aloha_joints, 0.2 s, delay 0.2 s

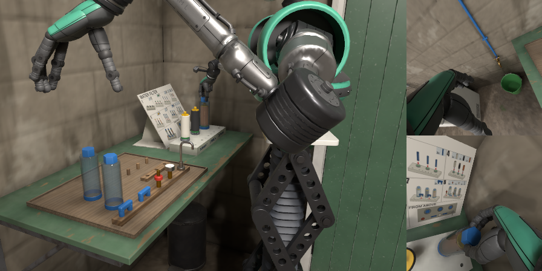R joints -12 54 43 73 32 -68 25, 296 -781 214, 0 0 -100, 45 -89 0, 33, tips 16 24 124, 24 72 125, 6 71 125, -10 41 61, -21 40 55. L joints 21 70 16 112 72 -96 15, 418 426 462, 0 0 -100, -100 0 0, 96, tips 15 12 123, 21 -106 124, 4 -106 125, -13 -107 122, -28 -104 102. Torso joints 433. Base. Camera 174 944 542, 7 -95 -30, -100 -8 1
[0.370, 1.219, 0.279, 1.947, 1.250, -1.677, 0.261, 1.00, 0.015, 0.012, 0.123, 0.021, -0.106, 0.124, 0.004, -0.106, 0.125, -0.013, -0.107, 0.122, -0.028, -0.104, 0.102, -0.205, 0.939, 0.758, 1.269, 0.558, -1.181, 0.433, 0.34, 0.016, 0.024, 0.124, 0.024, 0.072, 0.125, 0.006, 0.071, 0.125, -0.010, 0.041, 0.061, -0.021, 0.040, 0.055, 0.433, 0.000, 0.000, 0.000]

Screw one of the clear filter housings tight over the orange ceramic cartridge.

[0.372, 1.220, 0.276, 1.946, 1.250, -1.677, 0.261, 1.00, 0.015, 0.012, 0.123, 0.021, -0.106, 0.124, 0.004, -0.106, 0.125, -0.013, -0.107, 0.122, -0.028, -0.104, 0.102, -0.137, 0.944, 0.681, 1.269, 0.406, -1.271, 0.698, 0.18, 0.016, 0.040, 0.121, 0.023, 0.065, 0.124, 0.006, 0.064, 0.123, -0.010, 0.042, 0.057, -0.021, 0.041, 0.052, 0.433, 0.000, 0.000, -0.001]
